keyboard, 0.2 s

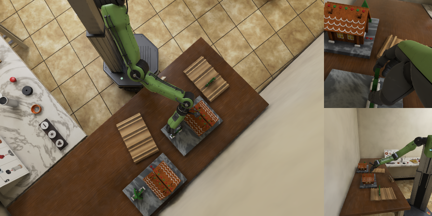R 97 1294 80, 24 90 -36, -84 1 -54, 39, tips 13 27 125, 25 80 125, 4 83 125, -12 84 122. Base. Camera 1397, 0 99 16, 100 0 0

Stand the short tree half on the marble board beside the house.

> f5 e1 l1 x15
